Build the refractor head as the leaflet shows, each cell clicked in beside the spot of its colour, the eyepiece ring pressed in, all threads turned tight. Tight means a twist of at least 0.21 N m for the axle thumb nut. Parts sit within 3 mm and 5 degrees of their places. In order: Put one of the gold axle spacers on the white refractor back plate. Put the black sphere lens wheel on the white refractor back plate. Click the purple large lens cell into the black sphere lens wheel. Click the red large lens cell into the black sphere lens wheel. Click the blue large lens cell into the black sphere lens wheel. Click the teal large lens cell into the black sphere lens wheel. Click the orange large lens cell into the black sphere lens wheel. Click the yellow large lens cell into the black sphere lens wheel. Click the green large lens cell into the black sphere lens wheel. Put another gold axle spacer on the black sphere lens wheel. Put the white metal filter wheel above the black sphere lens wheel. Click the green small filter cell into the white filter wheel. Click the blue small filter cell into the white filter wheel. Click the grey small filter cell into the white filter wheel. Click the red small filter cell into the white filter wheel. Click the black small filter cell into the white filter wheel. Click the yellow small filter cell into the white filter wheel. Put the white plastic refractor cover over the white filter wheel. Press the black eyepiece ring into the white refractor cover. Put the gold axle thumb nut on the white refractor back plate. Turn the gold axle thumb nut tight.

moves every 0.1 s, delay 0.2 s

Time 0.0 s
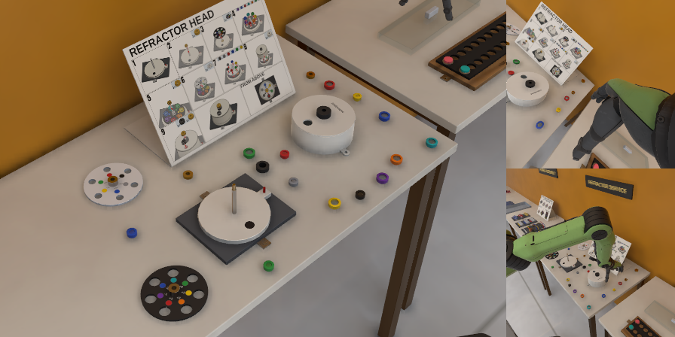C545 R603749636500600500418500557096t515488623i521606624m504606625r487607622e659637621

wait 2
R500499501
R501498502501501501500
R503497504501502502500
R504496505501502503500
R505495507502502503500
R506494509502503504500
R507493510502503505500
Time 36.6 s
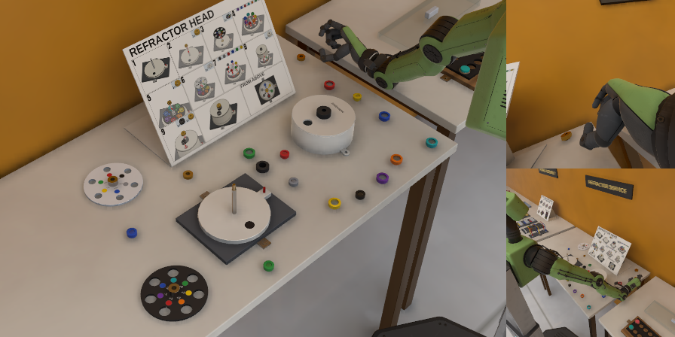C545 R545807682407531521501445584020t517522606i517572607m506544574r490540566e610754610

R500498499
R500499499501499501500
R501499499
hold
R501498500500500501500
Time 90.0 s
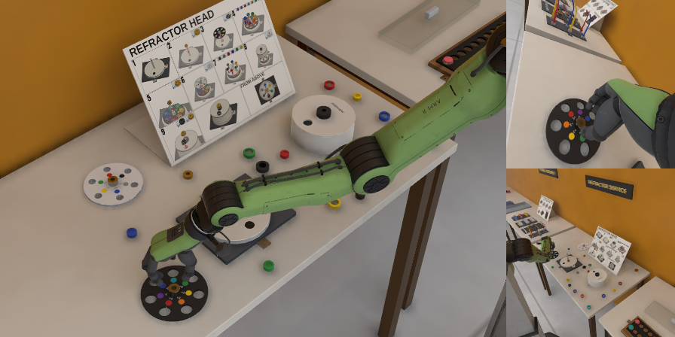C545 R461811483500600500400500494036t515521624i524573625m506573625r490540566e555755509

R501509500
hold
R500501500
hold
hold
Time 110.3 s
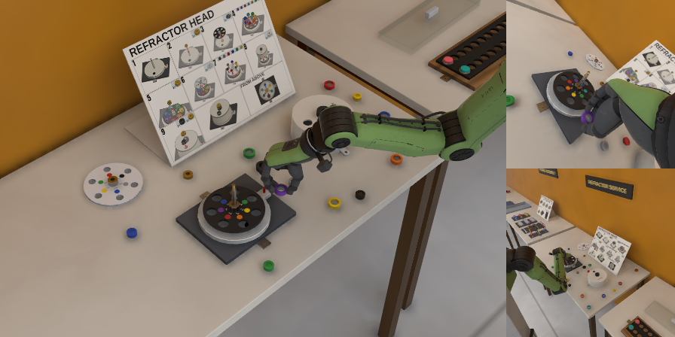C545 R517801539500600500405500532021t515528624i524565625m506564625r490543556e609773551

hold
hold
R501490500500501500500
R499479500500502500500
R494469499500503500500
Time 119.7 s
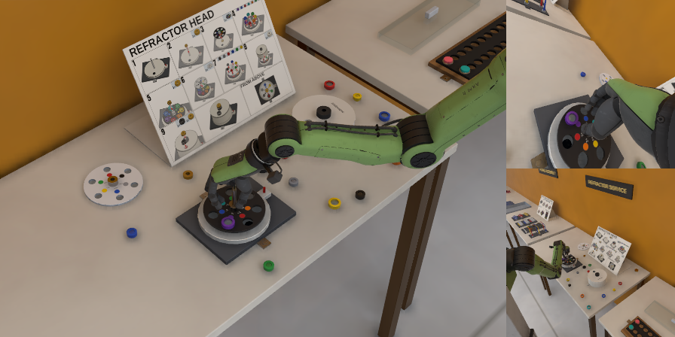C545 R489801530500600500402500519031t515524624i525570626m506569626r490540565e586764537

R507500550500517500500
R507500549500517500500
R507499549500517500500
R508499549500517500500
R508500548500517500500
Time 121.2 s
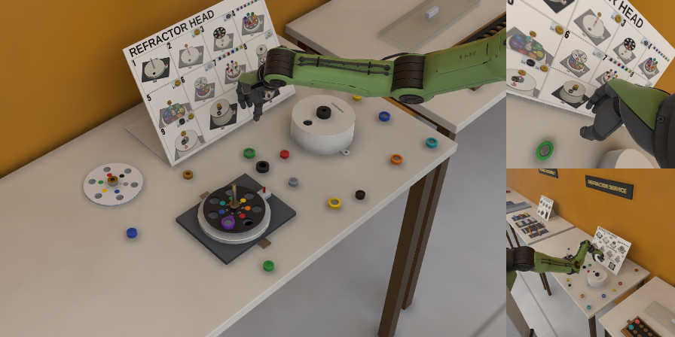C545 R501802606500600500456500590037t515521625i524573625m506573626r490541567e586750570

hold
hold
B500500499
B499500491
B498500475
R502500501 B496500457
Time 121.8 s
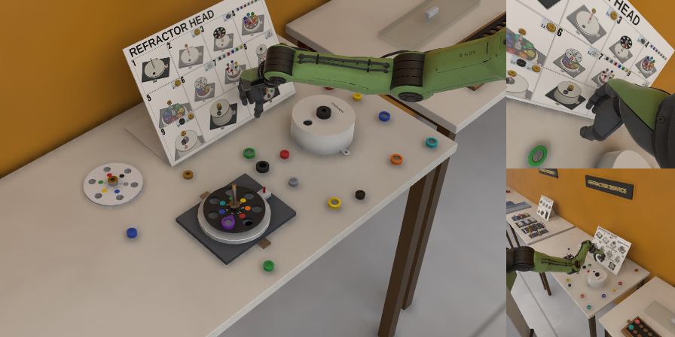C545 R501802607500600500457500590037t515521625i524573625m506573626r490541567e585750571

B494500443
R502499502 B494500436
R501499501500500500500 B494500435
B494500440
B495500450
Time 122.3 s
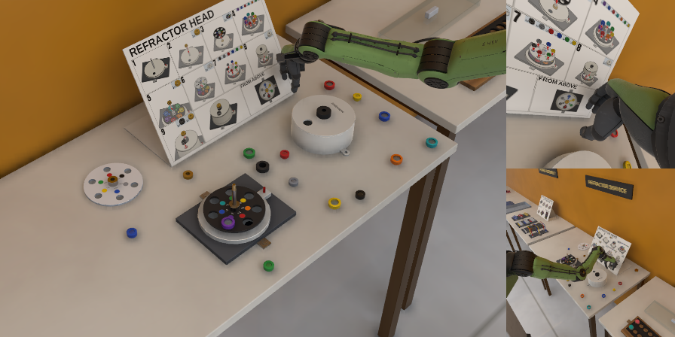C545 R525802632500600501473499596037t515521625i524573625m506573626r490541567e602750583

B496500464
R499500499 B498500482
R498500498
R498499498500500500500
hold
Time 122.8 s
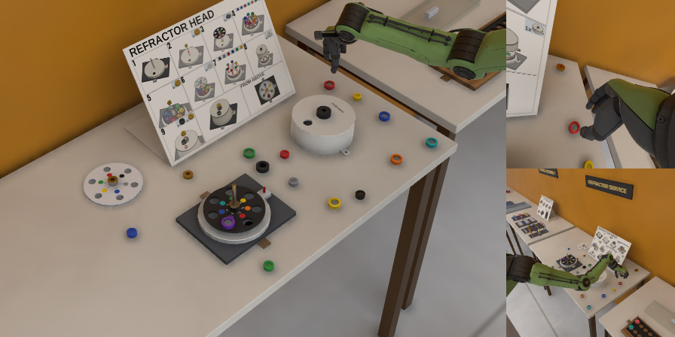C545 R552802653500600500489500599037t515521625i524573625m506573626r490541567e620749591

R501500500
hold
hold
hold
R502510501
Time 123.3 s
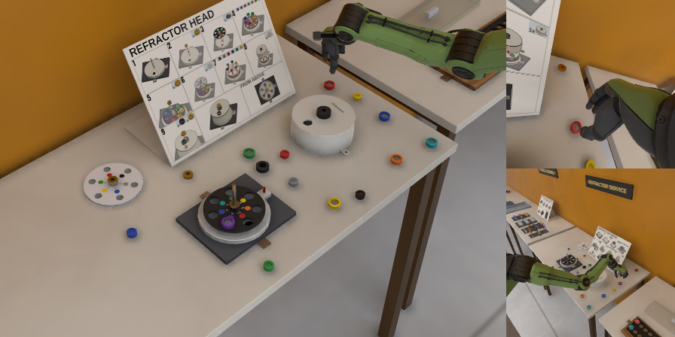C545 R552801652500600500488500599037t515521625i524573625m506573626r490541567e620750591

R505518503500499500500
R504516503
R501509501500499500500
R500505500500499500500
hold
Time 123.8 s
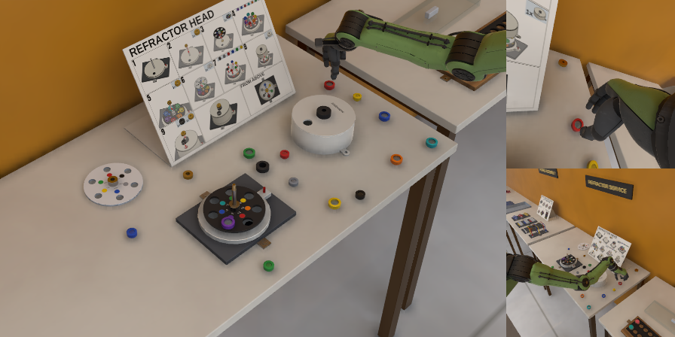C545 R553807653500600500487500599037t515521625i524573625m506573626r490541567e620750590

hold
hold
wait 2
R499509499500497500500
R499518499500494500500
R499520499500494500500
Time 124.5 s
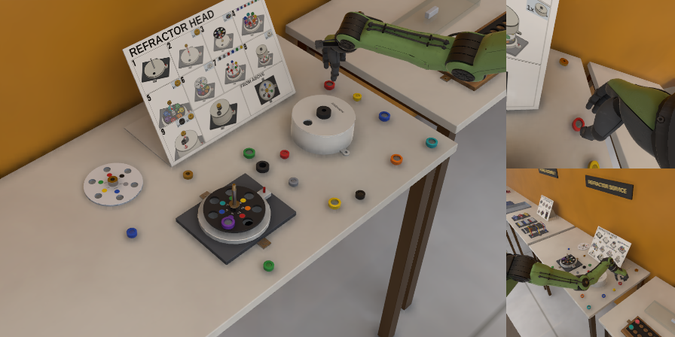C545 R553809653500600500486500599037t515521625i524573625m506573626r490541567e620750590

R499517500500495500500
R500513500500496500500
R500509499500497500500
hold
R500501500
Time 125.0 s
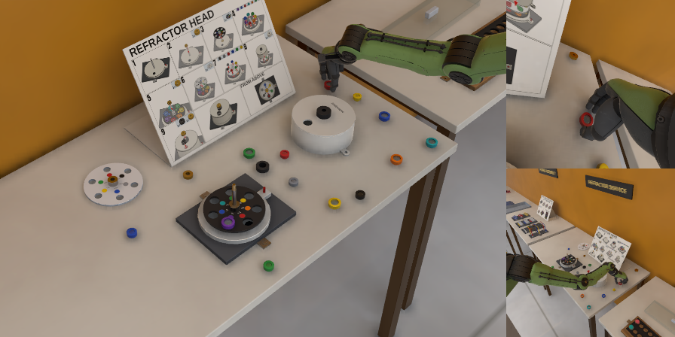C545 R552818653501600500477500597037t515521625i524573625m506573626r490541567e618751589

hold
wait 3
Rt500506500i500495500m500494500
hold
Rt500506500i500495500m500494500
Rt500505500i500494500m500494500
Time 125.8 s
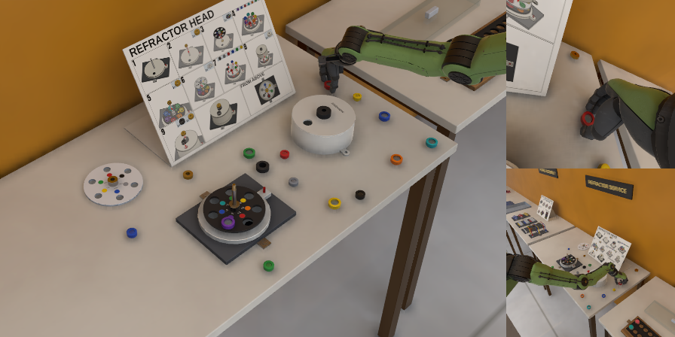C545 R552819653500600500476500597032t515523625i524571626m506570626r490541567e618751588

Rt499505500i500495500m500494500
Rt499501500i500499500m500499500
Rt500508498i499498499m500497498r500500499
Rt502515496i499495498m500494497r500500497
Rt502519494i499492497m500491496
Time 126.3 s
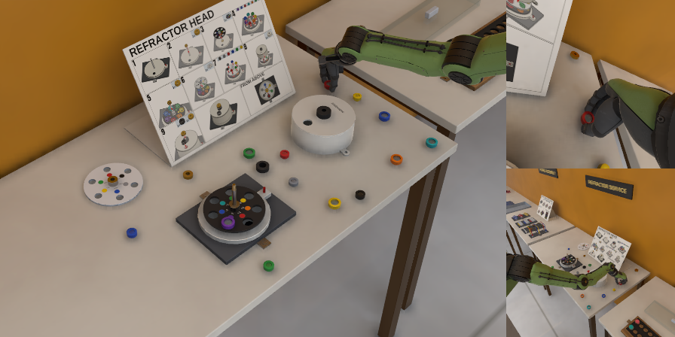C545 R552818653500600500476500597024t515526625i524566626m506565626r490541567e618751588

Rr500500497
R500494500500502500500i499490498m500490497r500500497
R500484500500504500500m500490496r500500497
R500471500500507500500r500500497
R500460499500510500500
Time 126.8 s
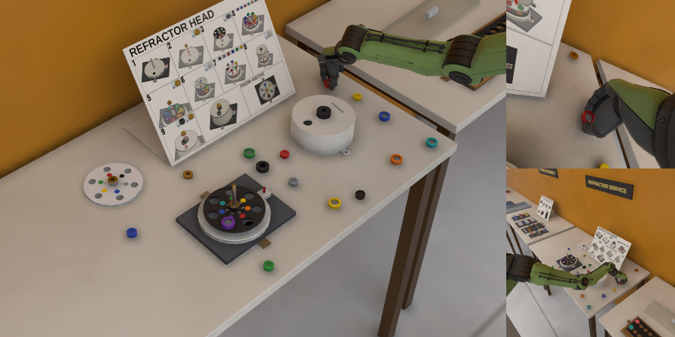C545 R552818653500600500477500597021t515529624i524566625m506565626r490541562e618751588

R498453496500510500500r500501497
R495450489500507500500
R490458477500501500500
R485471464500493500500t502518495r499501498
R482485456499487499500
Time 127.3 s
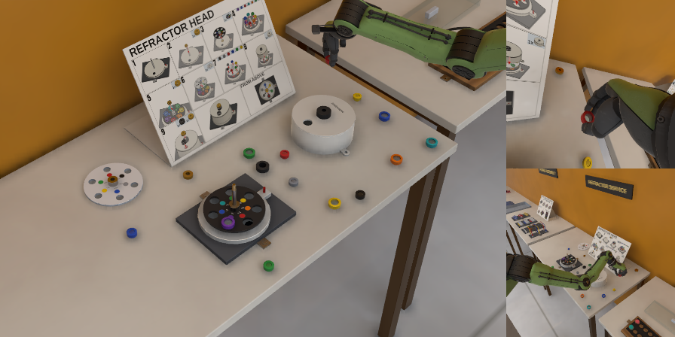C545 R551794650500600501492499600021t515528624i524565626m507564625r490542558e620749592

R481495455499484499500
R481500456500482500500
R481501457500482500500
R482501458499482500500
R482500459500482500500
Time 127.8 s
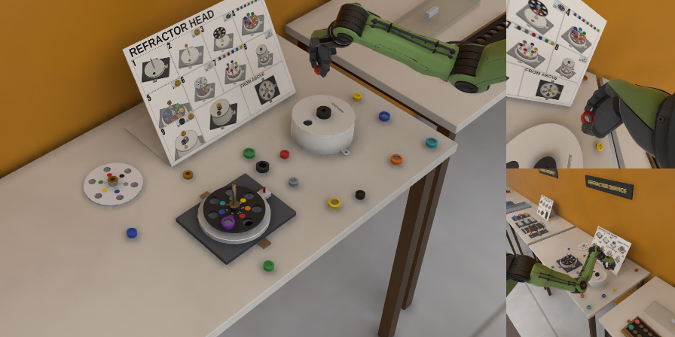C545 R542788627500600501466499594021t515528624i524565626m507564625r489542556e621755586

R482500459500482500500
R482501459499483500500
R482501458499483500500
R482500458500483500500t503519494r500501500
R481500457500482500500
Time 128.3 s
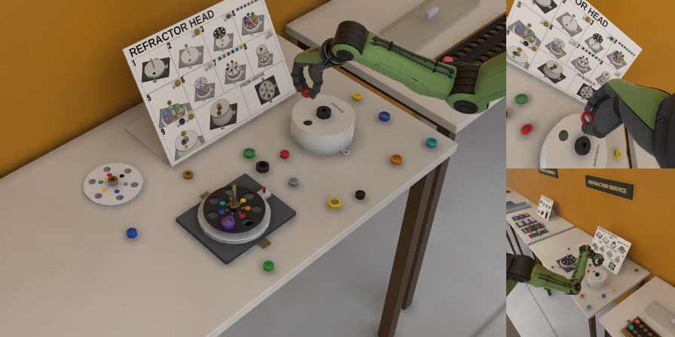C545 R533788605500600500437500578021t515528624i524565626m507564625r489542556e619761576

R481500456500482500500
R482500455500483500500
R482500455499483500500
R481500454500483500500
R480500453500482500500
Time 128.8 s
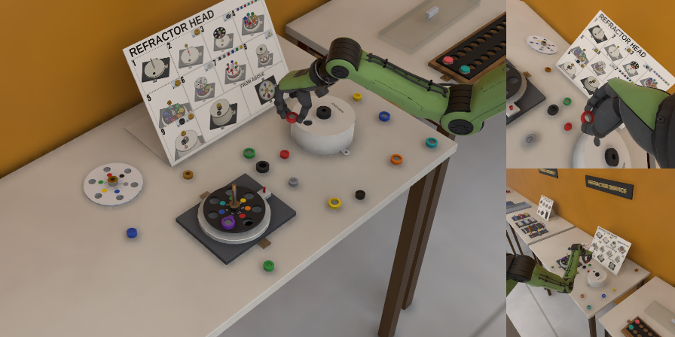C545 R523788582500600500415500552021t516528624i524565626m507564625r489543556e613765563

R480501452500482500500
R480500451499483500500
R480500450499483500500
R479500449500483500500
R479501449500483500500
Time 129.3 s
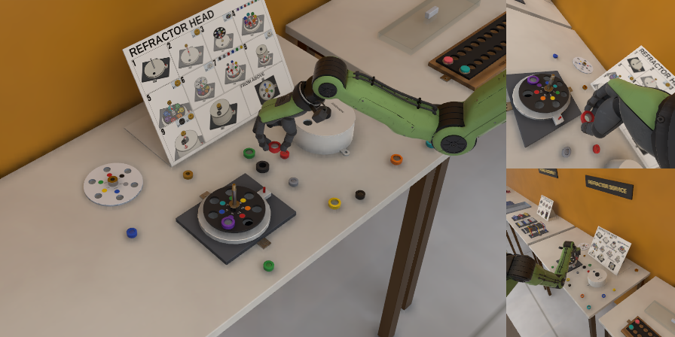C545 R512788556501600500402501522021t516528624i524565626m507564625r489543556e605765547

R479502449500484500500
R481510452500486501500
R484523458500488501500
R489531470500492500500
R495531485
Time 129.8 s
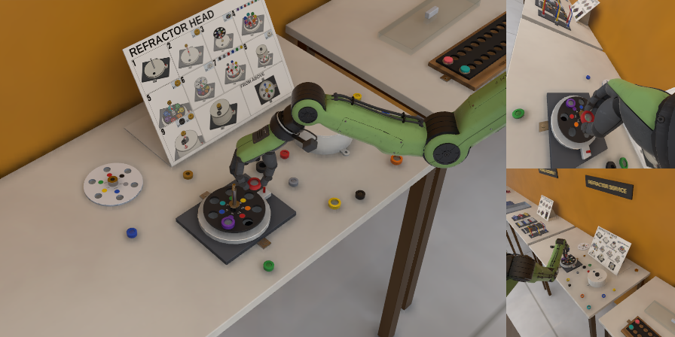C545 R502790533500600500400500494021t516528624i524565626m507564625r489543556e597759532

R498524495
R500515499
R500507500
R501504500
hold
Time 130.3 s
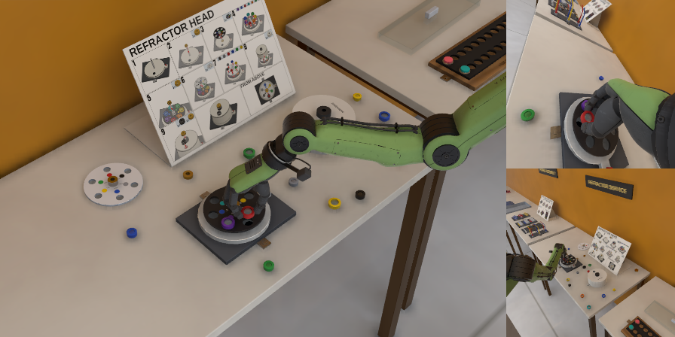C545 R499804524501600500401501487021t516528624i524565626m507564625r489543556e595758529

hold
hold
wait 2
R500504500499502501500
R499508500498503501500t502518495i498491497m499491497
R500509500
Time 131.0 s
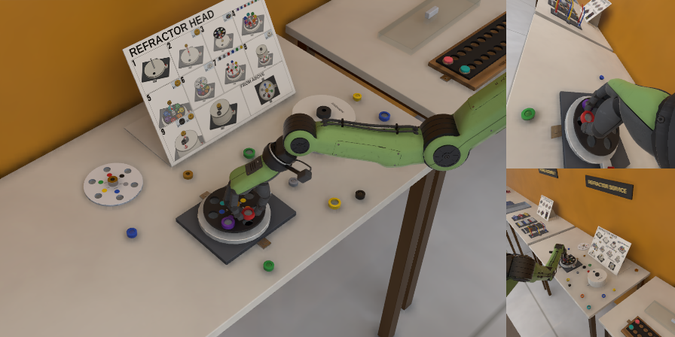C545 R499805524500600500401500487021t516528624i524565626m507564625r489543556e595758529

R499506500
R500506500500501500500
R500505500
R500504500
R500503500
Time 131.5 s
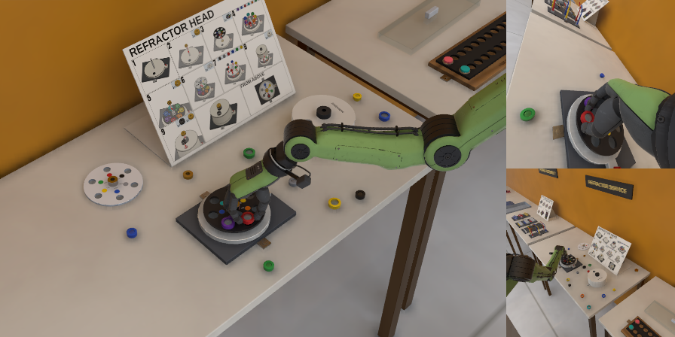C545 R499808524499600499401499490021t516528624i524565625m506564626r489543556e596758529

R501502501
R502502501
R502502502499501499500
R503502502
R502501502
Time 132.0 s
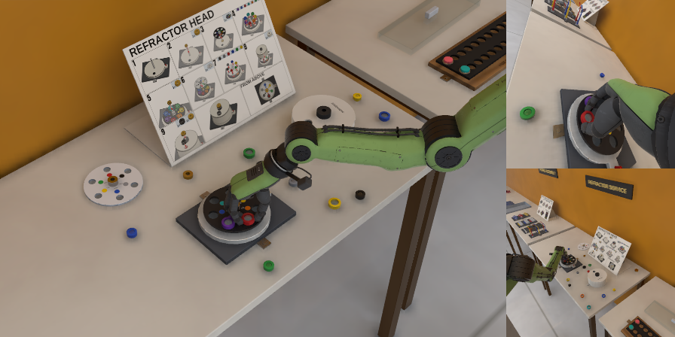C545 R499809524499600499401499489021t516528625i524565625m506564626r489543556e596759529

R501501502
hold
R498501498
hold
Rt500514496i499493498m500495498
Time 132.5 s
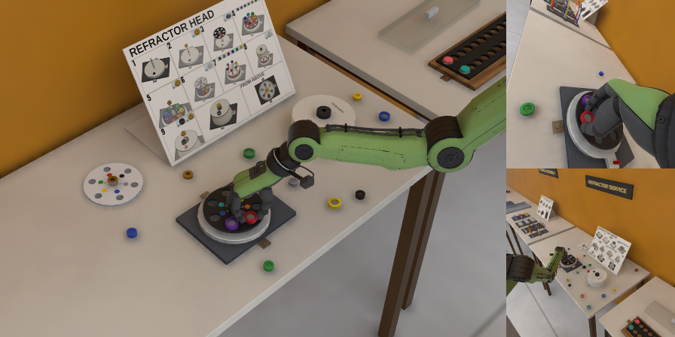C545 R500809526499600500401498490021t517528625i524565625m506563625r489543556e597760530

R498500498500499499500t500505499i500498499m500498499
R498500498501498498500t500499500i500501500m500501500
R498499498t500498500i500502500m500502500
R498498498t500497500i500503500m500503500
R498496498t500496500i500504500m500504500
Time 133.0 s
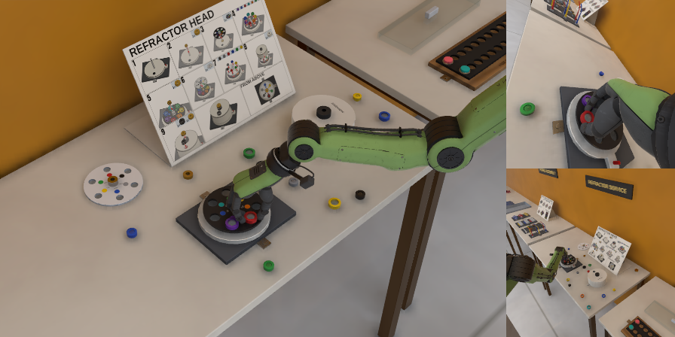C545 R500809526499600500401499489023t517527625i524566625m506564625r489543555e597760530

R498494498i500504500
R498493499t500498500
R498493500i499500500
Ri500499500
R498498500
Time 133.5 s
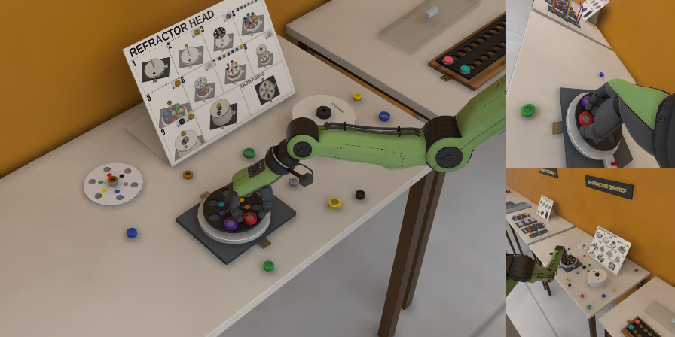C545 R500807525500600500401500489032t517522625i524571625m506569626r489543556e597759529

hold
hold
Rt498506500i500495500m500494500r501497511
R499500500
R499502500t498506500i500495500m500494500
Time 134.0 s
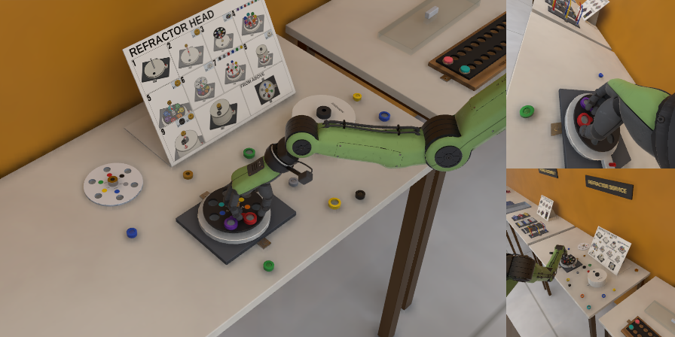C545 R500806525500600500401500489032t517522625i524570625m506569626r489543556e596759529

R497503500t500506500i500495500m500494500
R496507500t500505500i500495500m500494500
R496510500t500506500i500495500m500494500
R497514499499501498500t500506500i499495500m500494500
R497516499t500506500i499495500m500495500
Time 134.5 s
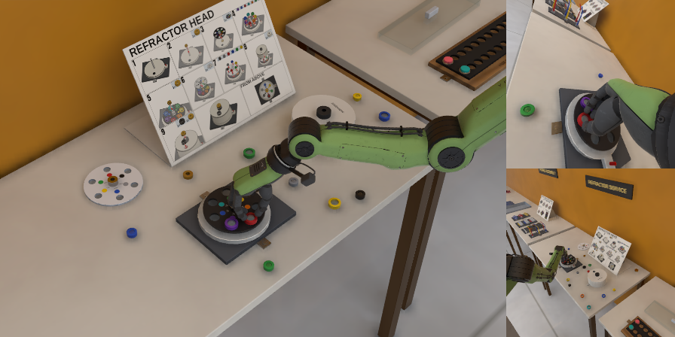C545 R500807526498600501401498489013t515532625i524561625m506558626r490538564e597759530

Rt500502499i500494500m500495500
Ri500494500
Rt500507498i500498499m500499500
Rt501515496i499496497m500498498r500503501
R498513499t501518495i498495497m499497498r500502500
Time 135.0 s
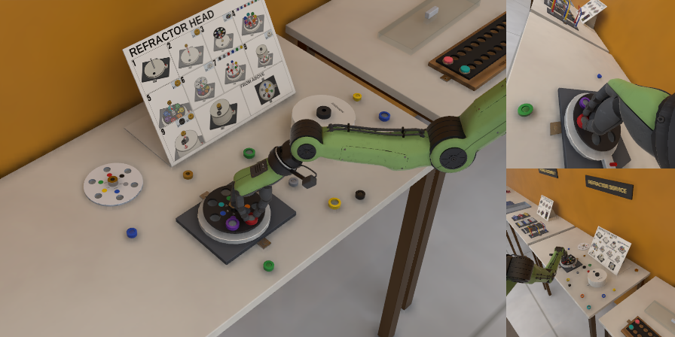C545 R500808526495600501401495489006t515533625i524555626m506552625r490538563e598760530

R497505499t500510497i499498499m500503500
R498494500498501495500t499496499i500507500m500515502r500500502
R503481508498503497500t499486499i499511499m501521502
R510470517499505498500t500484500i499512499m500517501
R521476525499508498500t500489500i499509500r500501503
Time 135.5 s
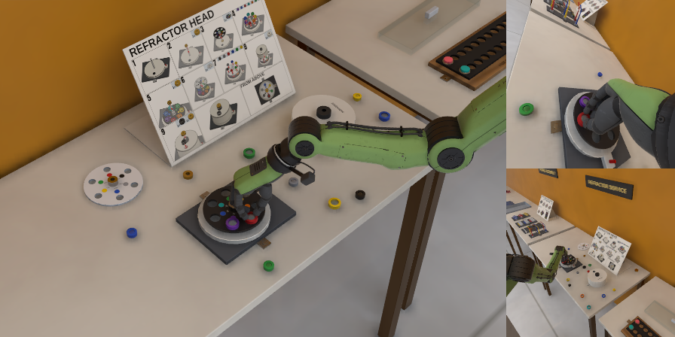C545 R500807526498600500401498490007t515536624i525560626m506556624r490539562e598760530

R527485536500511499500m499504500r500501502
R530496543500513499500
R530501543500514499500m500501500
R530501541500515499500
R530500540500515500500
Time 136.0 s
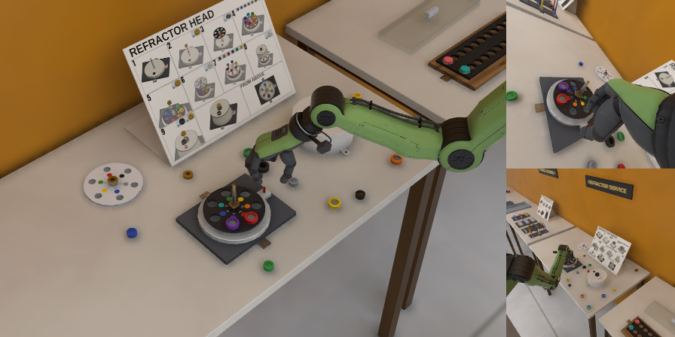C545 R511797542499600499400499506037t515521624i523573625m506573625r490540566e606767537

R530500540500516500500
R529500541500516499500
R528500540500516499500
R527501538500516499500
R526500537500516500500
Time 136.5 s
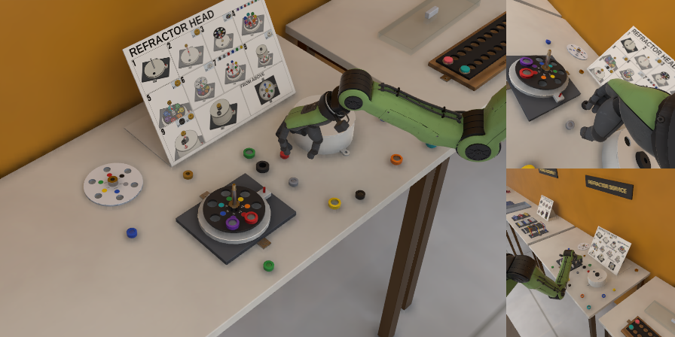C545 R529797566500600499407500538038t515520624i523573625m506573625r490540566e620772550

R526499535501516500500
R525500534500516499500
R523500533500516499500
R522500532500516500500
R522500530500516500500
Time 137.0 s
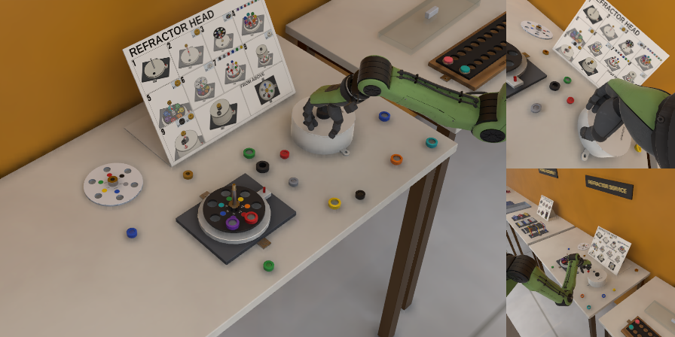C545 R543798585500600499423500564038t515520624i523573625m506573625r490540566e632772565

R521500529500516500500
R520499528500516499500
R518500525500515499500
R516500522500514500500
R512499516500511500500
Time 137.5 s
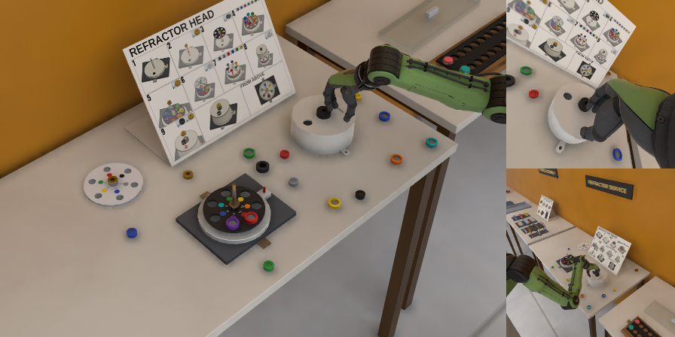C545 R554798600500600499446500584038t515520624i523573625m506573625r490540566e639768576

R508499510500507500500
R504500505
hold
hold
hold
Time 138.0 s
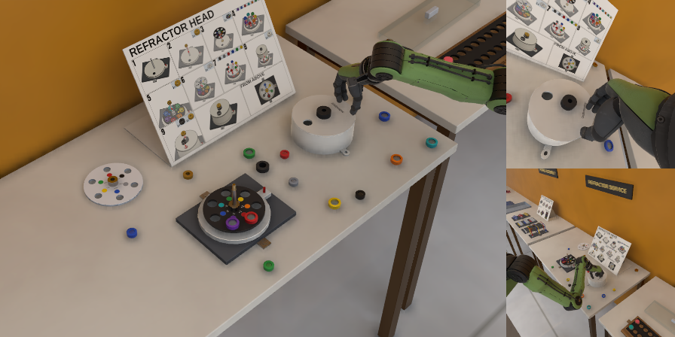C545 R559798607499600500459500591038t515520624i523573625m506573625r490540566e642766581

R500500500500500500500 B498500495
B494500481
R501499500 B489500463
R503499501500500500500 B486501451
B486501452
B490500465
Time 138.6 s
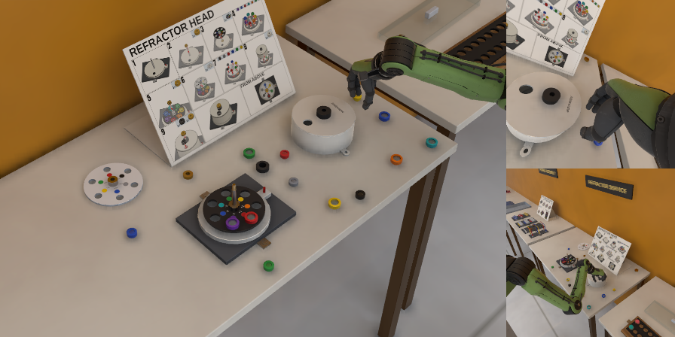C545 R570798614500600500466500594038t515520624i523573625m506573625r490540566e649766582

B495500485
R496500498
R497500499
hold
hold
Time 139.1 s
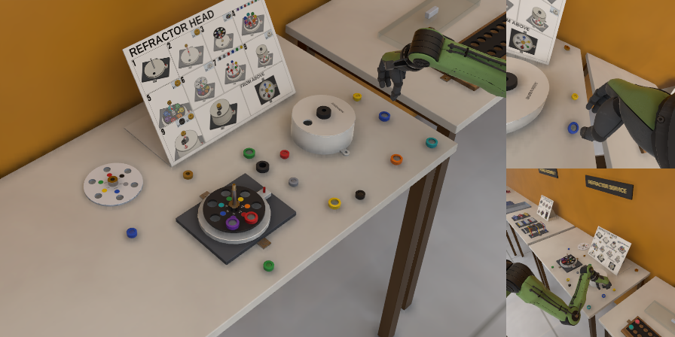C545 R585798621500600500474500597038t515520624i523573625m506573625r490540566e664766582

hold
hold
hold
R500508501500498500500
R501517502500497500500
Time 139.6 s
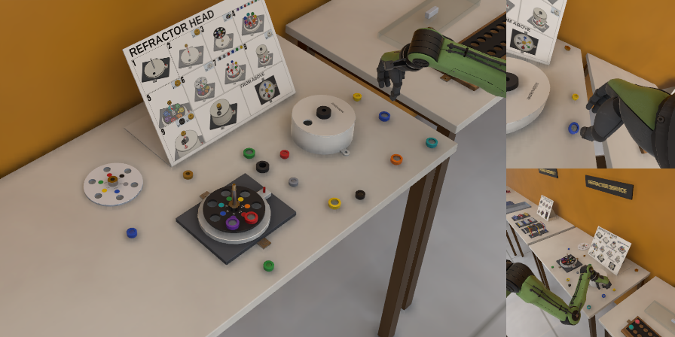C545 R585798621500600500474500597038t515520624i523573625m506573625r490540566e663766582

R501521501500495500500
R500520501500495500500
R500515500500496500500
R500509500
R500504500500499500500
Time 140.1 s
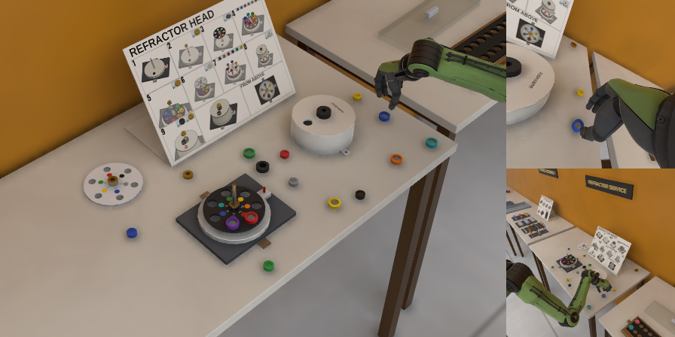C545 R585807621500600500467500595038t515520624i523573625m506573625r490540566e665767580

hold
hold
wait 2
R500509500500498500500
R500518500500496500500
R501521500500495500500
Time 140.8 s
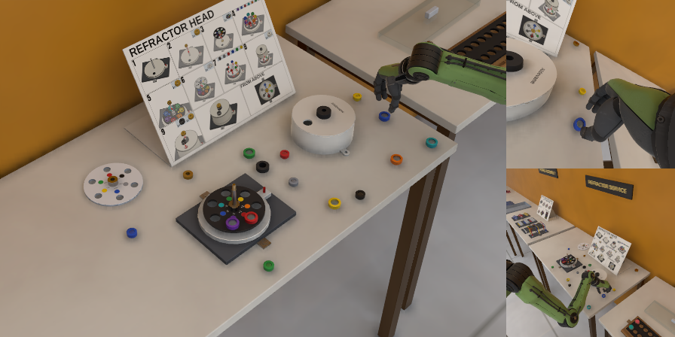C545 R585808621500600500466500594038t515520624i523573625m506573625r490540566e666768580

R501518500500496501500
R501513500500497501500
R500508500500498500500
R500504500
hold
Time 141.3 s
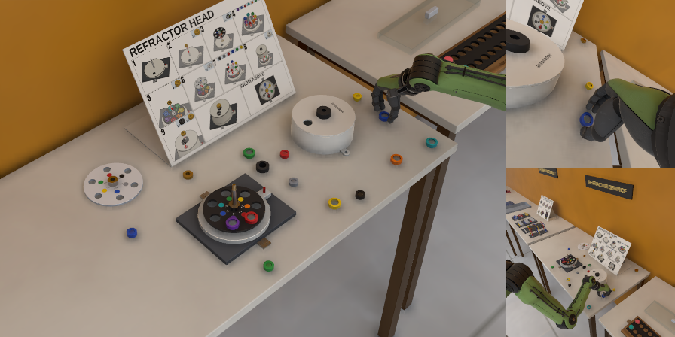C545 R585817621500600500459500591038t515520624i523573625m506573625r490540566e668769577

R500500500
hold
Rt500504500i500496500m500496500
Ri500495500
Rt500504500i500495500m500495500
Rt500503500i500495500m500495500
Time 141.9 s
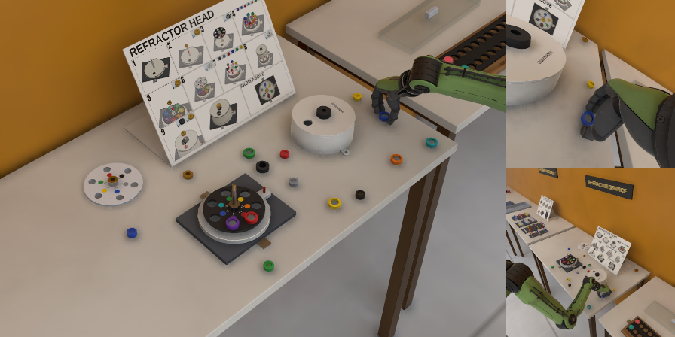C545 R585819621500600500459500591036t515521624i523572625m506573625r490540566e667769577

Rt500503500i500495500m500496500
Rt500503500i500495500m500495500
Rt500499500i500500499m500495500
Rm500495500
Rt500507499i500496499m500499499r500500499
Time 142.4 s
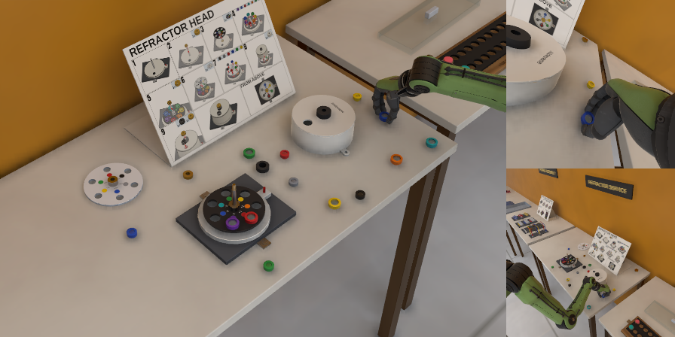C545 R585818621500600500459500591024t515525624i524565626m506565625r490540566e667769577

Rt501514497i499493499m500498498r500500497
R500498500t501510498i500495500m500499499
R500490500500502500500t501509498i499494499m499497499r500500497
R500480500500505500500t501510498i499493498m499495498r500500497
R499468499500507500500t501511498i499492498
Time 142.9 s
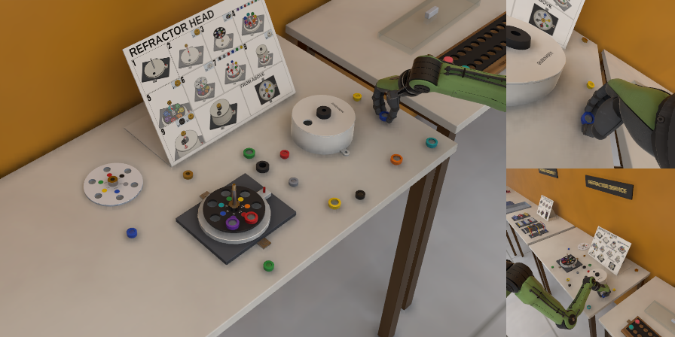C545 R586818621500600500459500591023t515526624i524564626m507565625r490540563e667769577

R496460498500508500500t502513497i499492498m500494498r500500497
R487459495500503500500t502514497i499492498
R477463491500497500500t502516496i498491497m500494498r500501497
R470475488500491499500t502517496i498490497m500493498
R466487487500486499500r500501498
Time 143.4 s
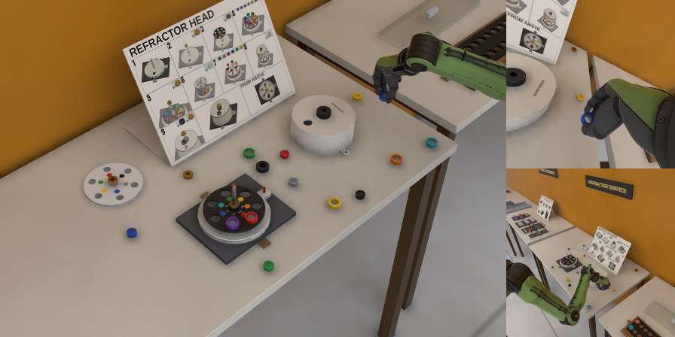C545 R582799620499600500467500594022t515527624i524563626m506564625r490540559e663767581

R466495486500484500500t502517495m500493497r500501498
R468498487500486500500
R475500490500489500500r500501499
R483500493500493501500
R492501496500497501500
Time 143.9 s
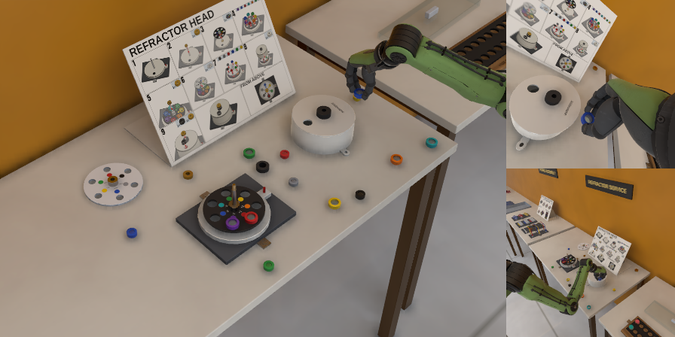C545 R564793613501600500445500583021t515527624i524563626m506563625r490542556e648767576

hold
hold
B500500501
B502500508
B506500521
